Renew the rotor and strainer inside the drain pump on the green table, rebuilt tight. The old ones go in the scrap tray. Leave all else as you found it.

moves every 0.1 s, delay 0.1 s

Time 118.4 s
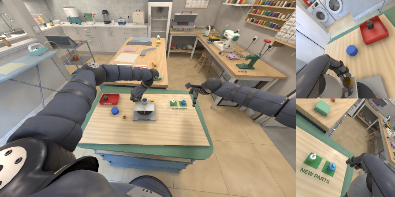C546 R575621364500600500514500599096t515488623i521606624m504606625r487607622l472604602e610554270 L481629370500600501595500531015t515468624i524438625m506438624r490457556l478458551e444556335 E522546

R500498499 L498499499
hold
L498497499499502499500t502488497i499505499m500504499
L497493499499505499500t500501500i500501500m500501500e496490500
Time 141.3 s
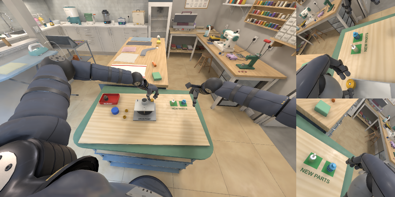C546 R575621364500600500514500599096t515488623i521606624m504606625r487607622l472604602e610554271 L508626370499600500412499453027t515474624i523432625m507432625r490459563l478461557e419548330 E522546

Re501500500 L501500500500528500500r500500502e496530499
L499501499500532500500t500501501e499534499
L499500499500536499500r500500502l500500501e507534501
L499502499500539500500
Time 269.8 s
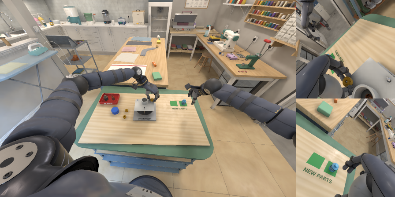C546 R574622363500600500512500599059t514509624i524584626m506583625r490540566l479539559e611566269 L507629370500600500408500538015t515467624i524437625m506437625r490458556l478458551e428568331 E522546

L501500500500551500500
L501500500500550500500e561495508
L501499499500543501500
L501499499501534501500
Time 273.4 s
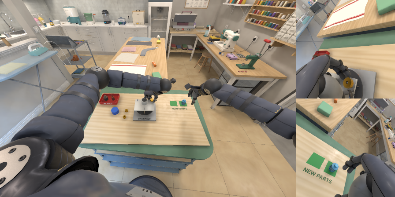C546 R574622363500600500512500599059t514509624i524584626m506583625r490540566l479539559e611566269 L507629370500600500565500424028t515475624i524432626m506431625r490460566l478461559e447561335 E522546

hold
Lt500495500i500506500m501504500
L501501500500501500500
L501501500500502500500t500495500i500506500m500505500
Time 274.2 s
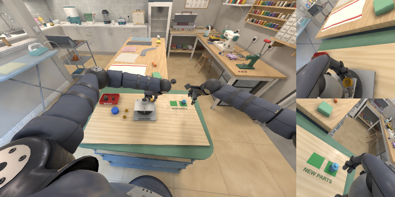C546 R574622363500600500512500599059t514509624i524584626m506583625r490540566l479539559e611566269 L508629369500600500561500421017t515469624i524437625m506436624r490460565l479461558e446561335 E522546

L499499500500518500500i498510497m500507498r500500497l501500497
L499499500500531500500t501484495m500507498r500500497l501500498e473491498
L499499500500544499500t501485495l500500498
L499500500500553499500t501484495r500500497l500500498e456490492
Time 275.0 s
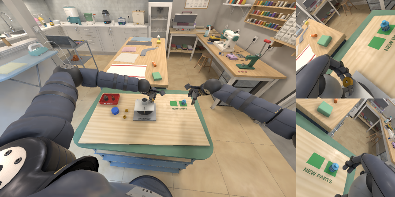C546 R574622363500600500512500599059t514509624i524584626m506583625r490540566l479539559e611566269 L507630369499600500445500416015t516468624i524438625m506438624r490459558l479460553e420554330 E522546

L500500500500535500500t501477491i498514495m500510496r500499498l500499499
L500499501500532500500t500484495i499510497m500506498l500499499
L500499501500528499500t500485495r500499499
L500499501500527500500i498509497r499498499l500499499
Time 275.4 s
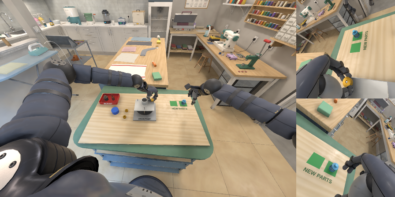C546 R574622363500600500512500599059t514509624i524584626m506583625r490540566l479539559e611566269 L507630369499600500415499447015t516468624i524438625m506438624r490459556l478459551e418551329 E522546

Re500500500 L500500501500527500500t500483495i498510497e499518500
L501500501500531500500e500533499
L500499501500535500500t499482494m500506498e505540499
L500500500500537500500t499485495i499508498m500504499e514537501
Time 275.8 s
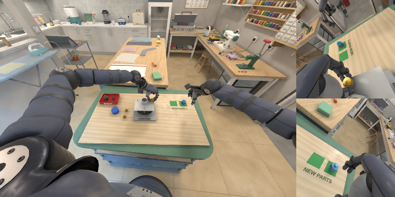C546 R574622364500600500512500599059t514509624i524584626m506583625r490540566l479539559e611566269 L507629370499600500400499495015t516469624i524438625m506438624r490457556l478458551e419563329 E522546

L500500500500542500500t498487496i499507498
R500500500 L500500500500549500500t498490497m500503499
L500500500499554500500t498491497i498506498
L500500500499556501500t498492498m500503499
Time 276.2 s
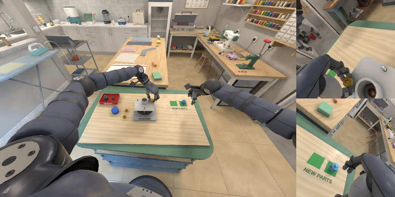C546 R574622364500600500512500599059t514509624i524584626m506583625r490540566l479539559e611566269 L507629370501600500421500561016t515468624i524438626m506437625r490457556l478458551e435570333 E522546

L501500500500551501500e563492506
L501500499500541501500t498491497i499508498m500504498
R501500500 L501499499500526501500t498489497
hold
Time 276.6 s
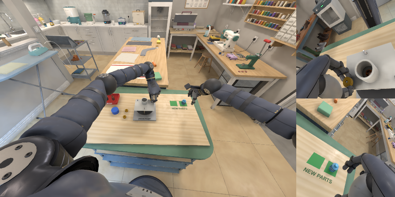C546 R574622364500600500512500599059t514509624i524584626m506583625r490540566l479539559e611566269 L507629370501600500466500594016t515469624i524438626m506438625r490457556l478458551e454568335 E522546

R500500500 L500500500500503502500t498488496
hold
Lt499490497
Lt499491498i498507498
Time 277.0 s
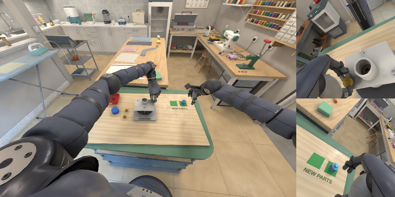C546 R574622364500600500512500599059t514509624i524584626m506583625r490540566l479539559e611566269 L507629370501600500471500596016t515468624i524438626m506437625r490457556l478458551e458568334 E522546

L501499499500498501500t500496499i499503499m500502499
L501499498500494501500t500501500i500499500m500499500
L501498499500479500500t500501500i500498500m500498500
L500497499500460500500t500502500i500497500m500497500
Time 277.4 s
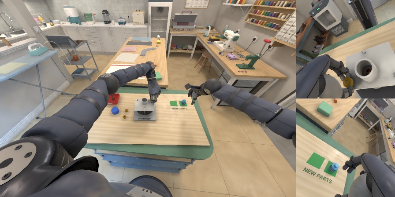C546 R574622364500600500512500599059t514509624i524584626m506583625r490540566l479539559e611566269 L508629370500600500463500593019t515471624i524437626m506436625r490457556l478458551e456568334 E522546

L499496499500449500500t500503499i500496499m500495500e437499496
R498499499 L498496499499447500500t500504499i500495499m500497500r500501502l500501501e440495492
L499495498499448500500t500503500r500502506l501502505
L501494498500448500500i499498500r500501504l500502504
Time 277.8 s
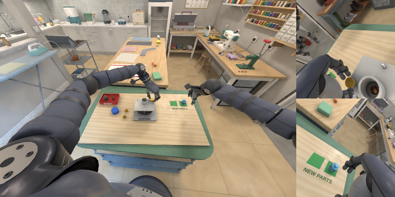C546 R574622363500600500512500599059t514509624i524584626m506583625r490540566l479539559e611566269 L508627370499600500406499534028t514474624i524431625m506432625r490458558l478459552e428567332 E522546

L501495499500453499500r501503504l501502504e464480490
L500498500500461499500i500501500r501502504l501501504e478478494
L500499501500466500500i500501500
L501500500500467500500r500500502l500499503
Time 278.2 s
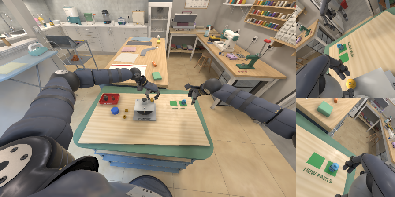C546 R574622363500600500512500599059t514509624i524584626m506583625r490540566l479539559e611566269 L508626370499600500404499473028t514475624i524431625m506432625r491461563l479461558e416559329 E522546

L500500500500468500500r499500502l500500502
L500500500500469499500e502492501
L500501500500468500500r500499501
L501503499500464500500r500499501
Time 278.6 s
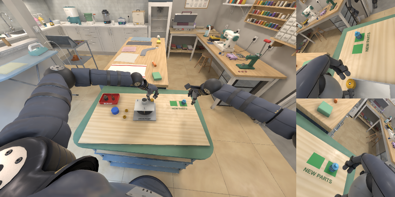C546 R574622363500600500512500599059t514509624i524584626m506583625r490540566l479539559e611566269 L507626370500600500423500436028t514475624i524432625m506432625r490461565l479461560e416556328 E522546

L500504500500459500500
R501500500 L500504500500455500500e524507509
L500502500500450500500e533506511
L501502500500447500500
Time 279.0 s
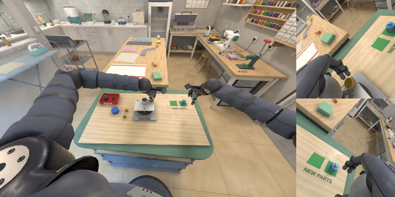C546 R574622363500600500512500599059t514509624i524584626m506583625r490540566l479539559e611566269 L507628370500600499485499401028t514475624i524432625m506432625r490460566l479461560e426559332 E522546

L501503500500447501500e547510510
L500504500500452501500
L500504500500460501500
L500503499500472501500
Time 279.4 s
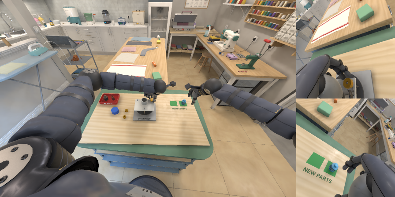C546 R574622363500600500512500599059t514509624i524584626m506583625r490540566l479539559e611566269 L507629370500600500553500415028t514475624i524432625m506432625r490460566l479461560e442564335 E522546

hold
hold
L499500500499500500500
L499500500
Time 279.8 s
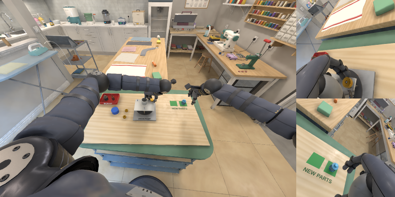C546 R574622363500600500512500599059t514509624i524584626m506583625r490540566l479539559e611566269 L508629370500600500562500422028t514475624i524432625m506432625r490460566l479461560e446566335 E522546

L500500500500500500500
R500500500 Lt501495500i500504500m500504500
L500500499500502500500
L499499499500503500500i500504500m500504500
L499499500500503500500t500501500i500499500m500499500
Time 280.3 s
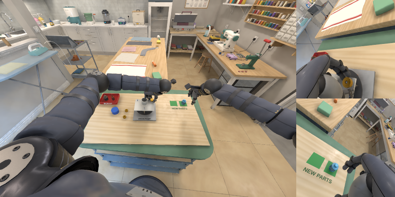C546 R574622363500600500512500599059t514509624i524584626m506583625r490540566l479539559e611566269 L507630369500600500561500421021t515471624i524435625m506435625r490460566l479461560e445565335 E522546

Lt500494498i500503499m500502499r500500499l500500499
L500500500500502500500t501485496i499507498m500506498r500500497l501500498
L500500500500510500500t502476492i498512497m500511496l501500497e492494500
L499499500500522500500t502477492r500500497
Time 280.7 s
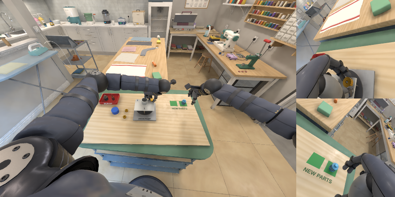C546 R574622363500600500512500599059t514509624i524584626m506583625r490540566l479539559e611566269 L507630369500600500557500418016t515469624i524437625m506437624r490460564l479461558e443564335 E522546

L499499500500535500500t502477491i499511496m500510496r500500497l501500497
L499500501500547499500i499511496r500500497e460490494
L499500501500554499500r500500497l500500498
L499499500500556500500i498510497r500499497l500500498
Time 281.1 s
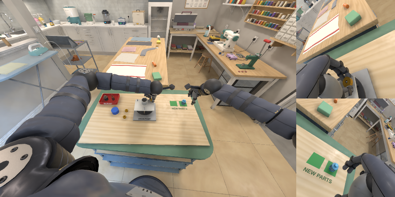C546 R574622363500600500512500599059t514509624i524584626m506583625r490540566l479539559e611566269 L507630369500600500512500401015t515468624i524438624m506438624r490460561l479461555e432562334 E522546

L499499500500551500500e466491489
L500499500500543499500r500499498l500499498e480485493
L500500500500538499500
L500500500500535499500
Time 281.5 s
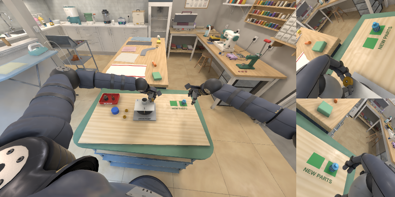C546 R574622363500600500512500599059t514509624i524584626m506583625r490540566l479539559e611566269 L507630369499600500435499424015t516467623i524437625m506438624r490459558l479460553e417556329 E522546

L500499500500531500500t501478492i498512496r500499499l500499499
L500499501500529500500
L500499501500529500500
L501499500500531499500r499499499l500499499e501522499
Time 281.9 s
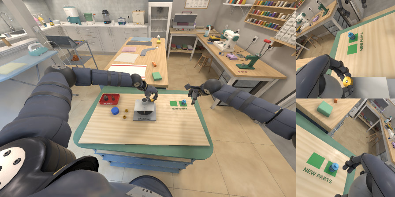C546 R574622363500600500512500599059t514509624i524584626m506583625r490540566l479539559e611566269 L507630370499600500408499461015t516468624i524437625m506438624r490459557l478459552e417556329 E522546

L500500500500534500500e506532500
L500500500500537500500t501478492i498510497r499499499
L500500500500542500500t501479493m499508497
R500499500 L499500500500549500500t501480493
